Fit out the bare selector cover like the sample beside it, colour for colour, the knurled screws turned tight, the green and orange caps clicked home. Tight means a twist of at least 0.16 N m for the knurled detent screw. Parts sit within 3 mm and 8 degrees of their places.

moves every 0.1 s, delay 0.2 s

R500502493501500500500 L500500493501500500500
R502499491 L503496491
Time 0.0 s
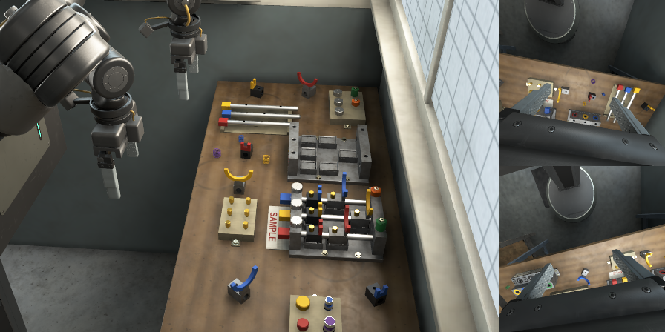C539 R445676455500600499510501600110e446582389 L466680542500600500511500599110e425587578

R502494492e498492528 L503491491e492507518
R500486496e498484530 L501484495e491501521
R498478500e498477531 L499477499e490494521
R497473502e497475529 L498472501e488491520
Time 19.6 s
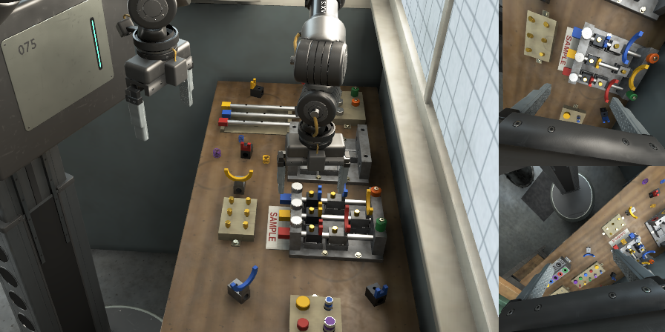C539 R467646456500600500552500585110e442552402 L534702475500600500600500503110e538605529

L524518471496491496500
L529522467495489495482
L532523464495488494500e497519474
Re500500500 L532523464494488494488e495518473
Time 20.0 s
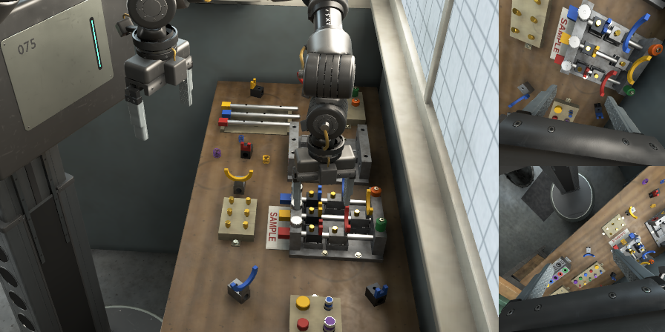C539 R467645456500600500552500585110e442552402 L541707468504600497599496512083e538609525

L531522463494488494500
L531522464493488495488
L531522464493488495500
L531523466493488495496
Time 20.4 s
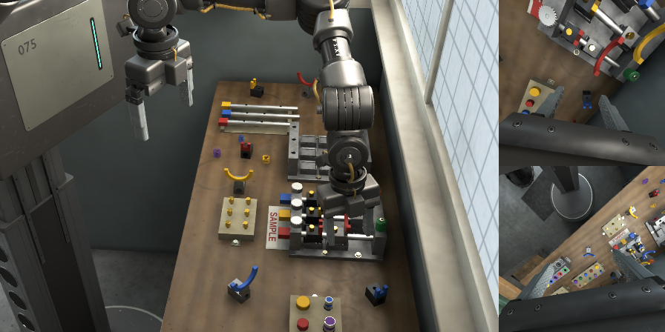C539 R467645456500600500552500585110e442552402 L553715455512599492596491527066e536617514

L524523473495491496500
L515520482496494497500
L507512491
hold
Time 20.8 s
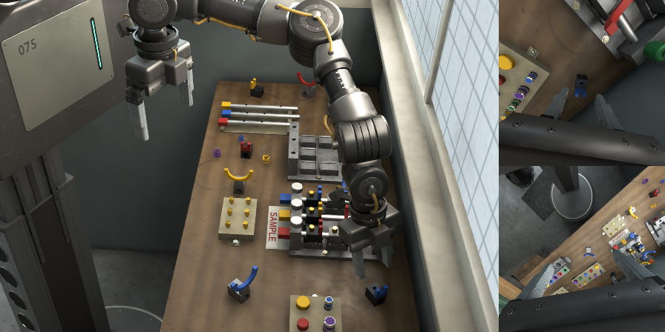C539 R467646456500600500552500585110e442552402 L565724443519597486590488542050e533627502

L500500500
hold
hold
L500510500500499501492
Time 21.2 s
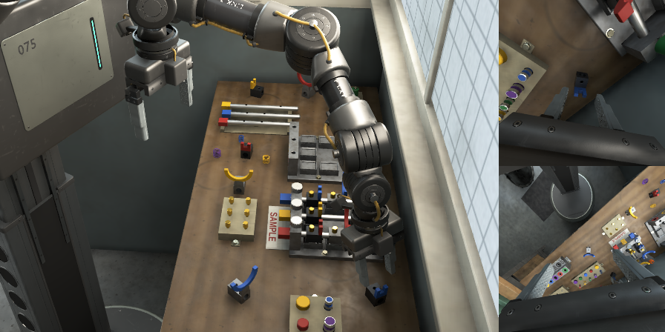C539 R467645456500600500552500585110e442552402 L567727441521597485589488544050e531630500

L501520502
L500527502
L501525501
L500520500e494512492
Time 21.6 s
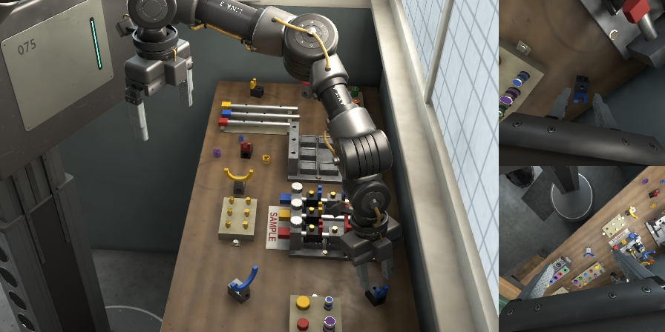C539 R467645456500600500552500585110e442552402 L567733441520597485588489545042e530633499

L500513500
L500506499
hold
L500500500
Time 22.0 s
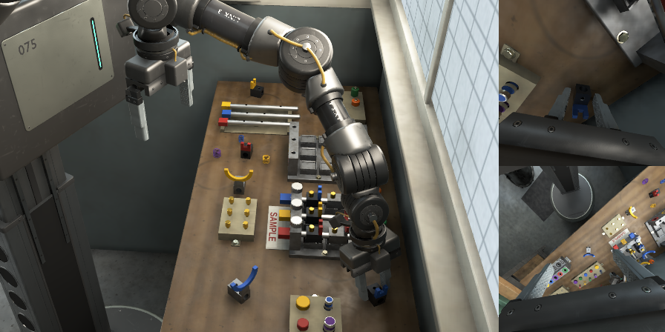C539 R467646456500600500552500585110e442552402 L567740441520597485589488545042e528639497

L500499500500500500460
L500499500500500500460
L500500500500500500460
L500500500500500500470
L500498500
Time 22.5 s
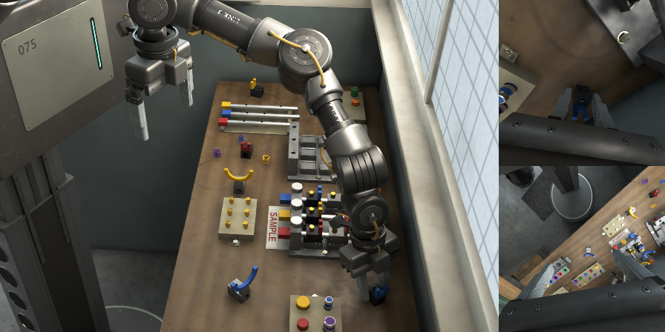C539 R467645456500600500552500585110e442552402 L567740441520597485589488545030e528639497

L500486500
L500471501
L502456507
L501448514500499500500
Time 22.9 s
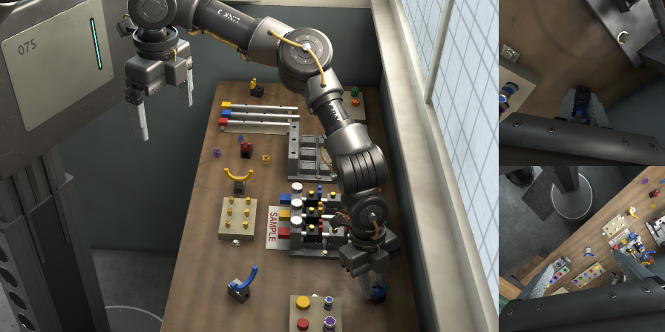C539 R467646456500600500552500585110e442552402 L567740441520597485589489545025e528638497

L500447522500497500500e516459532
L498452530500495501500
L493468542500491502500
L489481551499486502500
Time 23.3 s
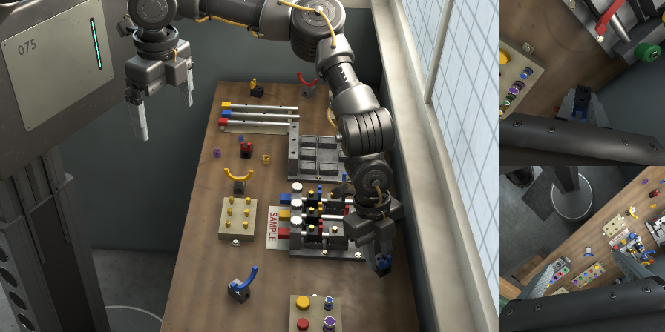C539 R467646456500600500552500585110e442552402 L567720446521597485588488547025e534624507

L485493557499483502500
L485497557499482502500e505496552
L484500557499482502500e502497550
L484500557499482502500e500498551
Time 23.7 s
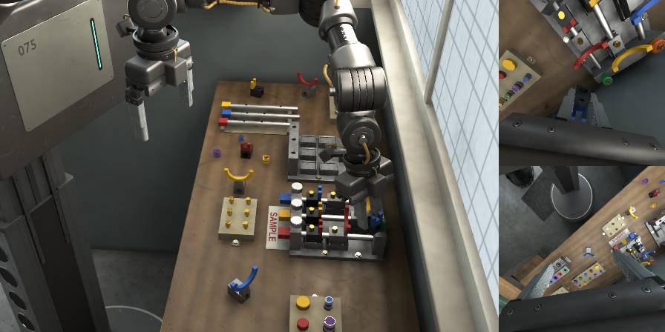C539 R467646456500600500552500585110e442552402 L564711462521597487580490559025e538617527

L484500557499482502500e497500551
L484499557498482502500e494500553
L484500557498482502500e490499552
L484500558499482502500
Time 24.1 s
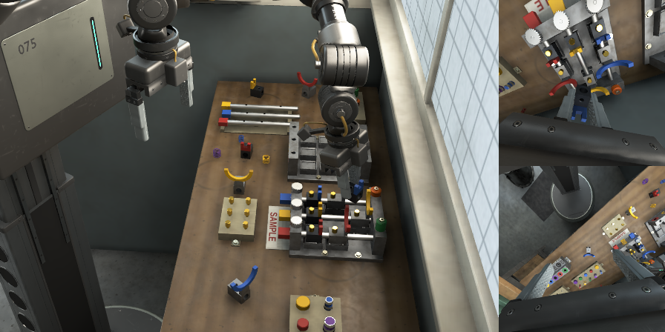C539 R467646456500600500552500585110e442552402 L557710485522597491564493577025e538616548

L485499556499482501500
L484500557499481501500
L484499556499482500500
L484500556499483500500
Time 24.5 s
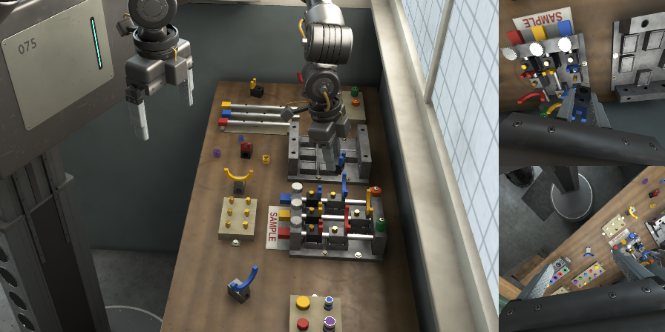C539 R467645456500600500552500585110e442552402 L550710508521597494542497591025e532616569

L485503557498484500500
L488508556499486500500
L493515555499491501500
L498522553500495500500
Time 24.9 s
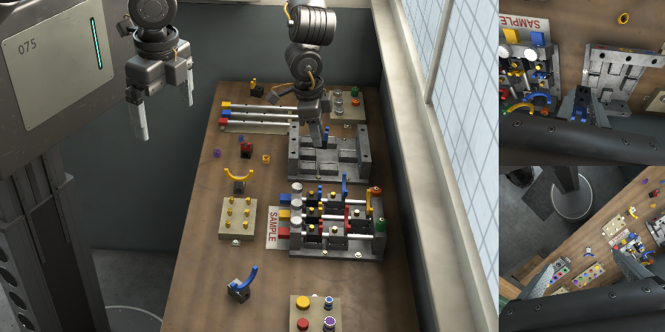C539 R467646456500600500552500585110e442552402 L542711533523597497516499599025e521618590

L501526551500498500500
L502527548
L502527539
L501524526
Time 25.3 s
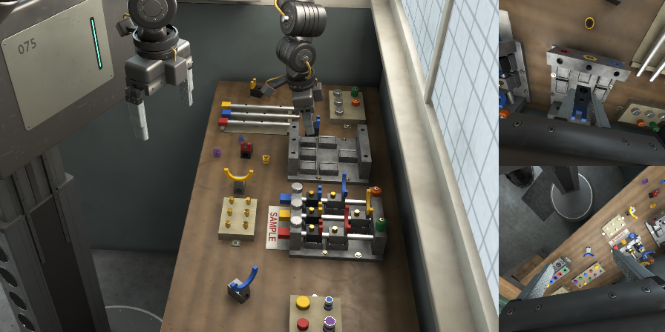C539 R467645456500600500552500585110e442552402 L540719555522597499507500600025e506621605

L500514513
hold
L500499499
hold
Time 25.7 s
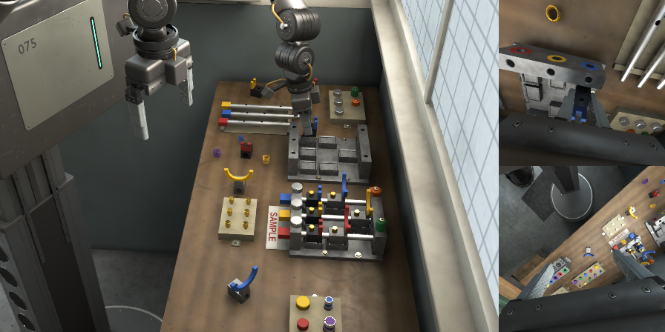C539 R467645456500600500552500585110e442552402 L541729567522598499507500600025e501622610

hold
hold
hold
hold
hold
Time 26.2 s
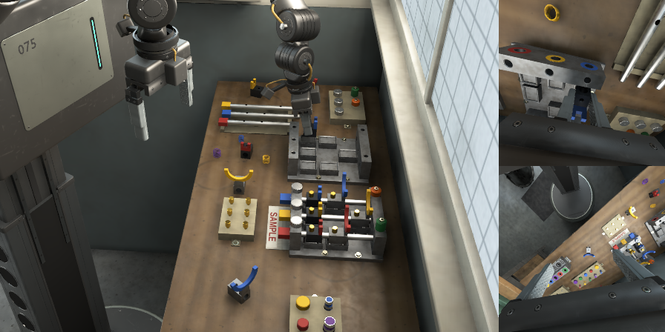C539 R467645456500600500552500585110e442552402 L541729567522597499507500600025e501622610

L498505499499500500500
L496511500499499501500
L496513500
L499509500
hold
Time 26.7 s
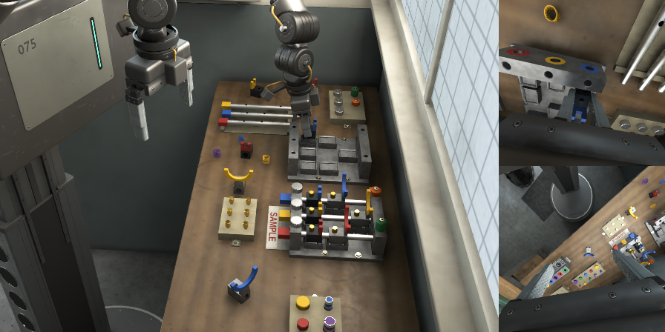C539 R467645456500600500552500585110e442552402 L540731567522598498506501600025e502622609

hold
hold
L499501499500500500513
hold
hold
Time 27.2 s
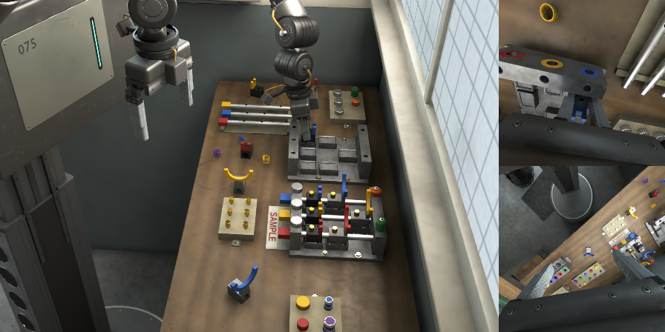C539 R467645456500600500552500585110e442552402 L540733567522598498506501600025e503623608

hold
L499492501500501501500
L499479502501501502500
L496465506502503505500
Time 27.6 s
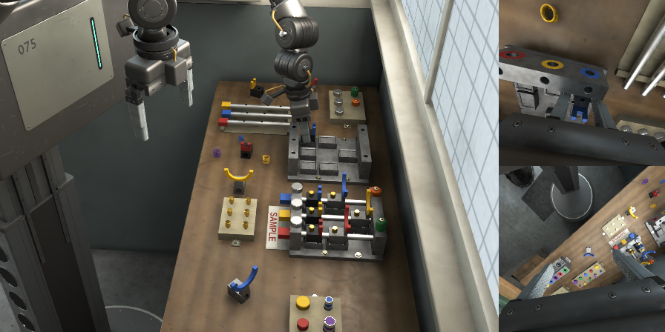C539 R467646456500600500552500585110e442552402 L540734567521598498506501600038e503623608

L492456511504506510500
L484458521506508514503
L475470532507508516500
L466484541506508517505
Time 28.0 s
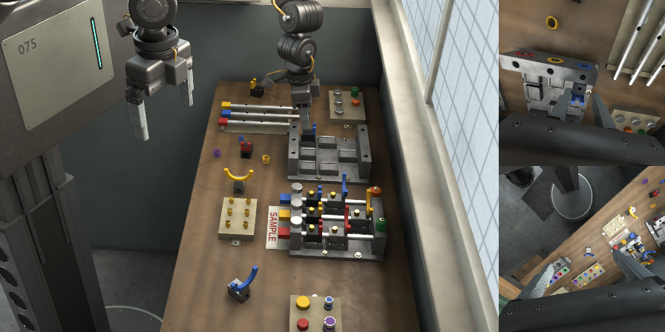C539 R467645456500600500552500585110e442552402 L538722569514599499510499599038e499620612

L461494545505509517500
L459499547505509517503
L458500547505509517500
Re500500501 L461500547504508516500e488493507
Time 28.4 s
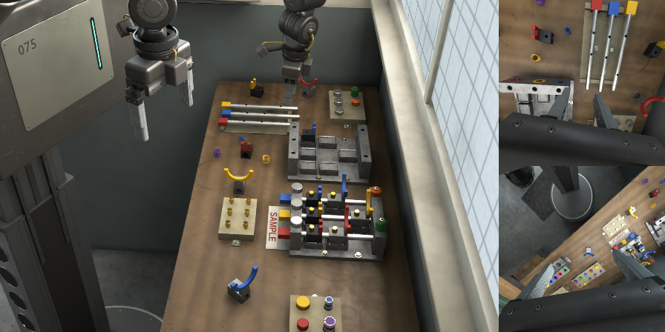C539 R467646456500600500552500585110e442552402 L526714583493600506523496597043e492618616

L463501548503507516500e491489505
Re500499500 L471505550503506513504e497487501
L481512553502505510500e501491499
L492518553501503507500
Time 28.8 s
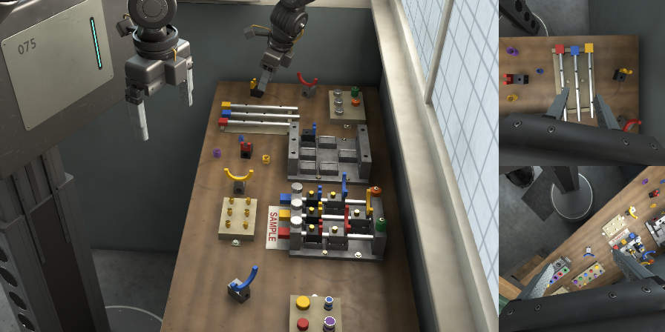C539 R467645456500600500552500585110e442552402 L509714602472595513535498594046e486616619

L502522552
L507524544
L507525534
L505519519501501499500
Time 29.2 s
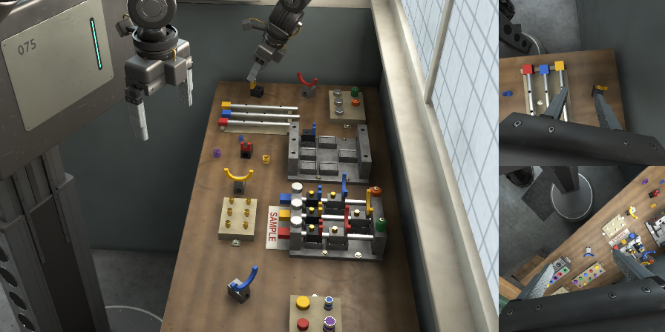C539 R467645456500600500552500585110e442552402 L504719621462591515539501592050e488615618

L503510508
L501502501
hold
hold
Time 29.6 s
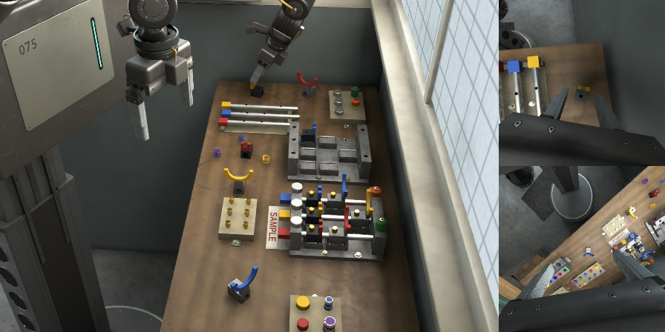C539 R467645456500600500552500585110e442552402 L506728633462591516540501592050e493618616

L501509500500500500492
L502520500
L501526500
L500524500
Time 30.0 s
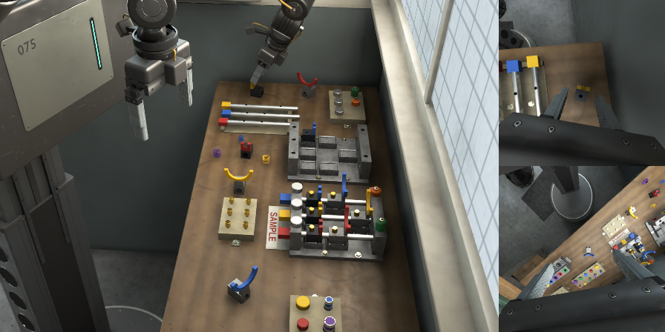C539 R467645456500600500552500585110e442552402 L506728633463591516540500592050e493619615

L500518500
L500512499
hold
L499502499501500500460
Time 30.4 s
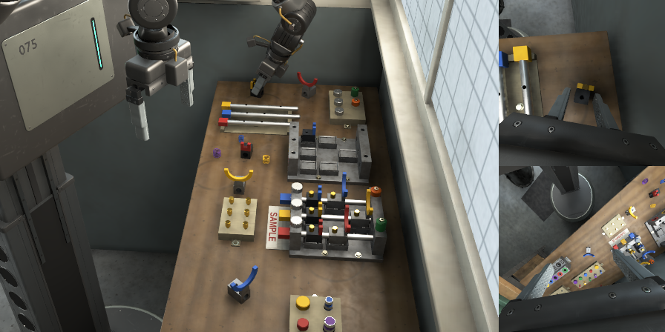C539 R467646456500600500552500585110e442552402 L507739633462591516540500592042e498625612

L500500500501500500460
L500500500500500500460
hold
hold
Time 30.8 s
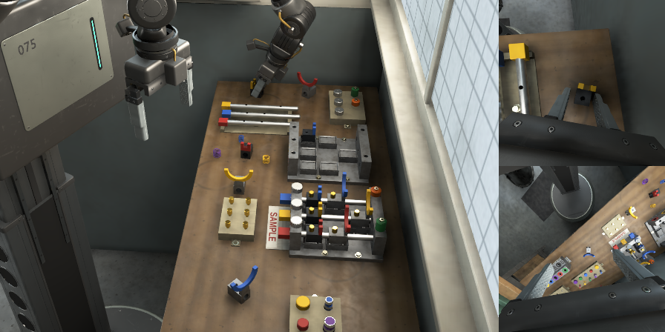C539 R467645456500600500552500585110e442552402 L507740633462591517540500592042e499626611

L499500500500500500464
hold
hold
L500497500
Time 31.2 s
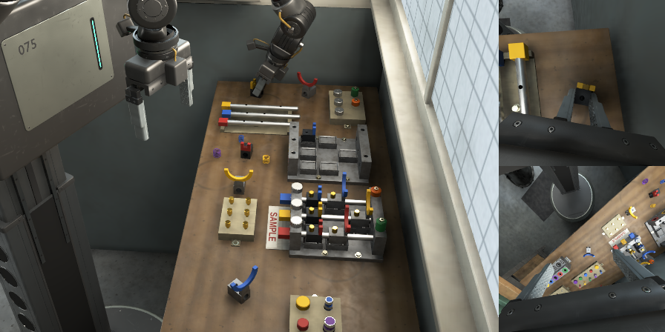C539 R467645456500600500552500585110e442552402 L507740633462591516540500592025e499626611

L500485500
L500470499
L501455494498504499500
L503448488496509499500
L508453477491521498500
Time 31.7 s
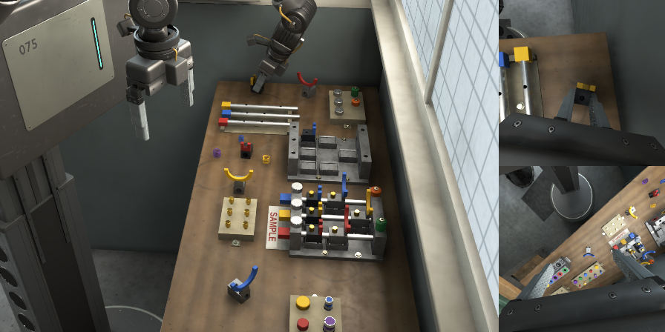C539 R467646456500600500552500585110e442552402 L507735633462591516540500592025e496622613

L512466466487532496500
L515482458485539495500e484490508
L516494456486541495500e490497505
L517501456487542494500
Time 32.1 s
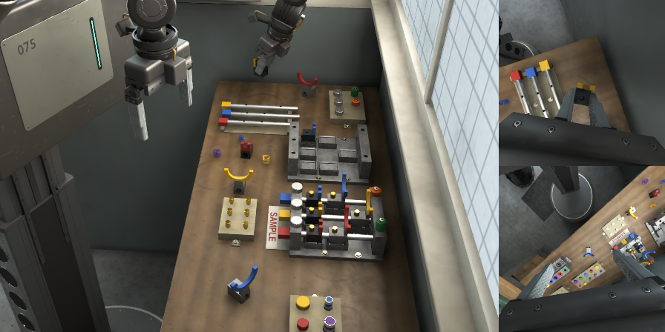C539 R466645456500600500552500585110e442552402 L510717625471594515563507577025e486612619

L516501457489543493500
L516500456491543492500
L516499455493543492500
L516499456495543492500
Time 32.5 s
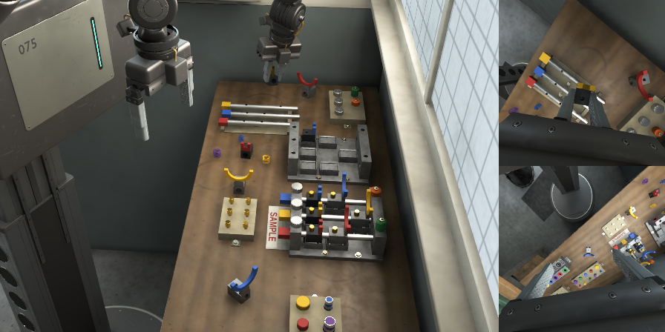C539 R467646456500600500552500585110e442552402 L516716610485598511593510535025e483611621

L516500456497543491500
L516500456499544490500
L516499457501543490500
L516499457503543490500
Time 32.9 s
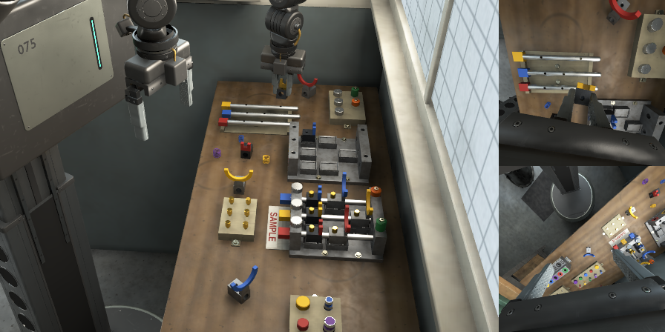C539 R467645456500600500552500585110e442552402 L524716590505600507594498467025e485611619

L516499456504543489500
L516499456507543488500
L516501456508542488500
L515511458509539489500
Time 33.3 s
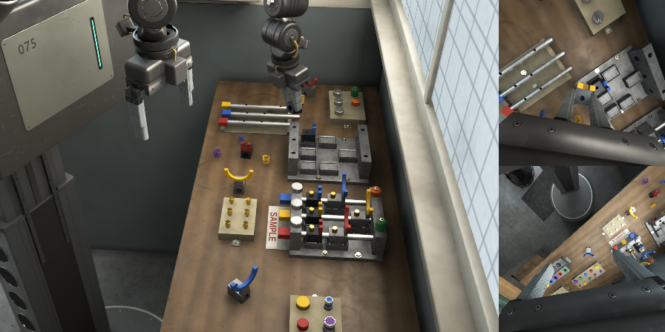C539 R467645456500600500552500585110e442552402 L532716573522598503558489419025e492615616

L513523462509535489500
L509531475507524492500
L504532488504512496500
L501521497501504498500
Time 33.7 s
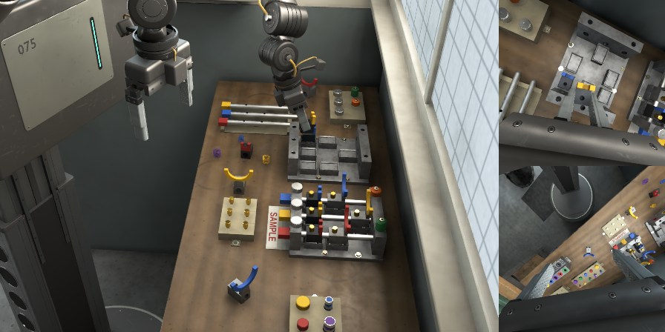C539 R467645456500600500552500585110e442552402 L538720556537593499505496400025e501623610

hold
hold
L498499501
hold
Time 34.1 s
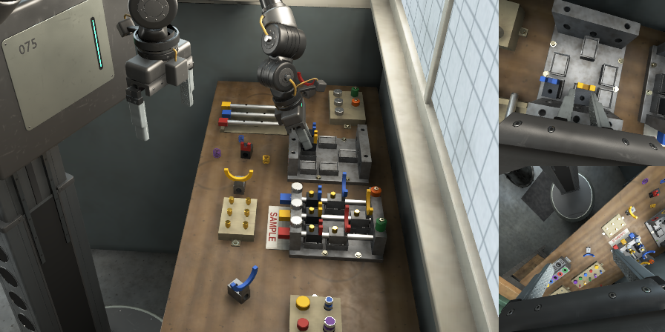C539 R467646456500600500552500585110e442552402 L540729553541591498494500400025e504628607

hold
L500505500501500500500
L500510500502499499500
L499511500
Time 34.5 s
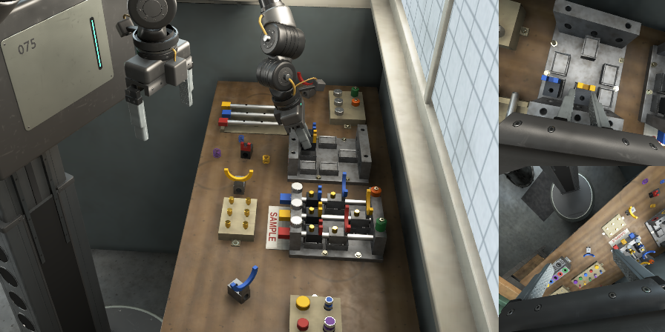C539 R467645456500600500552500585110e442552402 L539729553541591498494500400025e504628607

L500508500
hold
hold
hold
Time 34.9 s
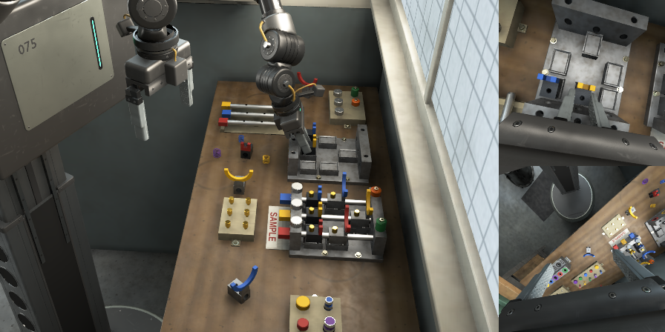C539 R467645456500600500552500585110e442552402 L540733553541591499495502400025e505630605

hold
L499501500500500500513
hold
hold
hold
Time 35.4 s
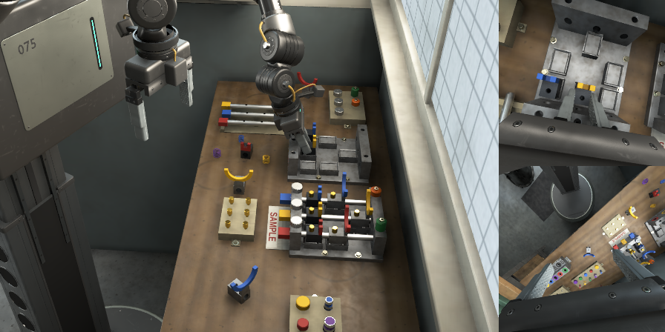C539 R467645456500600500552500585110e442552402 L540733553542591499495501400026e505630605

hold
hold
L500493500
L499480499
L496467490501502501500
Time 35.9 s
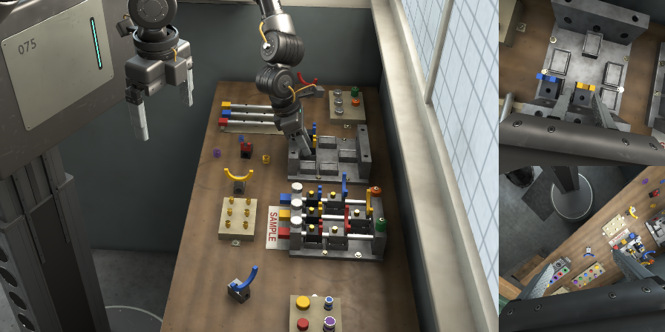C539 R467646456500600500552500585110e442552402 L540734553541591499495502400038e505630605

L491462477502504503500e512494489
L486467463503506504500e527502473
L482480453504508505500
L480492447505509506503e546515439
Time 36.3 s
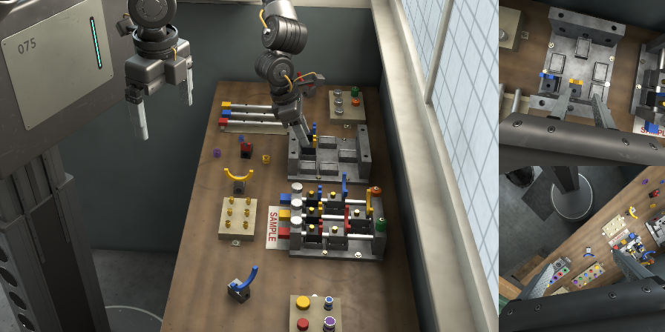C539 R466645456500600500552500585110e442552402 L537721548539592499492502400038e506627605

L479498444504509506500e547509429
L479499444504509506504e545497421
L477500445504510506500e539487416
L477499445504510506500e531481413
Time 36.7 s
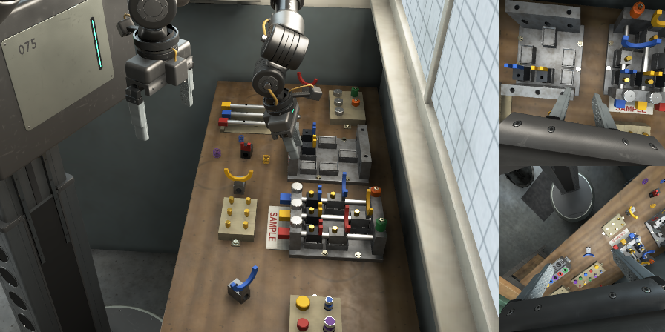C539 R467646456500600500552500585110e442552402 L530718527532595499479506402042e523631585

L477500445504510506500e522478413
L478500446503510506500e513479421
L478500446502510506500e504481426
L477500446502510506504e498486431
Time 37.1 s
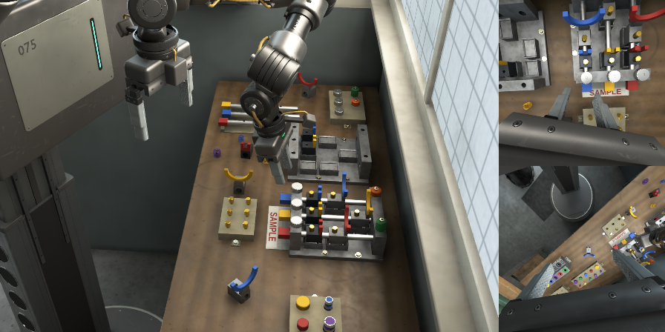C539 R467645456500600500552500585110e442552402 L521718504524597500465509407042e537625551

L477500446502510506500e495493439
L477500445502510507500e491498446
L477499445501510507500
L477500445501510506500
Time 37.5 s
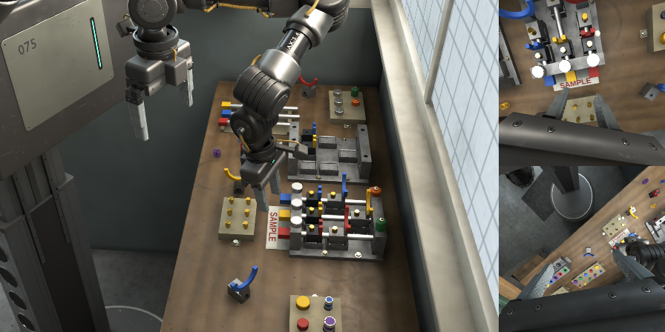C539 R467646456500600500552500585110e442552402 L513718482516599500452508413046e538619522

L477500446501510506500
L477500446501510506503
L478500446500510506500
L481504453500509505500
